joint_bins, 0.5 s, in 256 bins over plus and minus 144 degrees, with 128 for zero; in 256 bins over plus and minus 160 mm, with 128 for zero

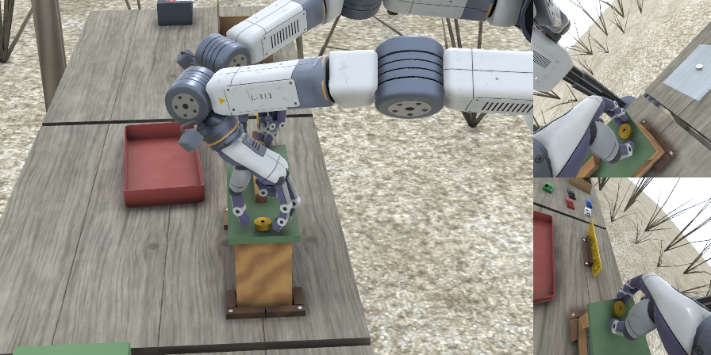R joints 99 5 -117 49 107 -112 169, 608 -143 165, 1 0 -100, -65 -76 0, 38, tips 15 20 124, 24 73 125, 6 73 125, -10 40 66, -21 39 59. L joints 97 -1 -133 27 137 -114 -173, 614 148 166, 1 -1 -100, 97 -23 1, 37, tips 14 -20 124, 24 -73 125, 6 -73 126, -10 -41 66, -22 -39 59. Torso joints 727. Base. Camera 679 1349 850, -5 -89 -45, -100 7 -1

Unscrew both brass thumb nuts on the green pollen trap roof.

128 128 128 131 126 130 125 34 128 138 128 128 117 128 128 118 128 128 128 128 128 128 128 126 127 126 123 132 126 130 37 129 119 128 127 137 128 128 138 127 128 128 128 128 128 128 132 128 128 128
